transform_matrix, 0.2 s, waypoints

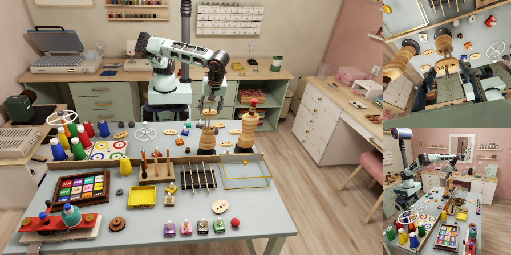R 448 213 1128, -34 1 -94, -2 -100 0, 69. Base. Camera 1389 23 1683, -82 9 -57, 9 100 3
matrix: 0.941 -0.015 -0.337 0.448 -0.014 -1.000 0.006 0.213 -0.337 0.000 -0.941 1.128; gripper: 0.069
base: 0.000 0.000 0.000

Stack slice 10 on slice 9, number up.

matrix: 0.942 -0.016 -0.335 0.447 -0.015 -1.000 0.008 0.213 -0.335 -0.002 -0.942 1.110; gripper: 0.060
